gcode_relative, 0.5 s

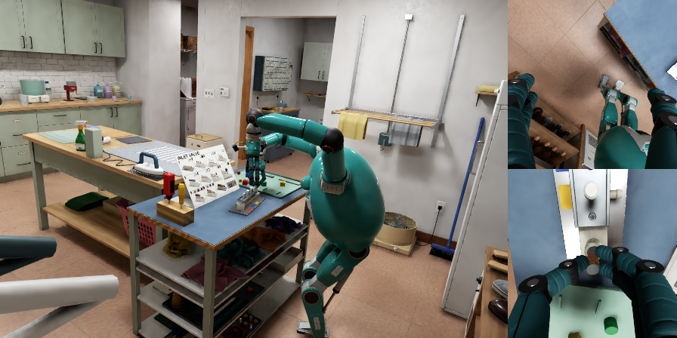R 447 -141 921, 1 0 -100, 98 -21 0, 8, tips 0 -13 145, 12 12 147, -12 13 147. L 398 425 1156, 0 0 -100, 35 -94 1, 126, tips 0 75 145, 12 -74 147, -12 -74 147. Base. Camera 197 1747 1597, 14 -95 -29, -98 -16 7

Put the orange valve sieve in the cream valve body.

T1 G91 G1 X3.5 Y8.8 Z-1.6 A-2.2 B-0.3 C0.5 S0.0
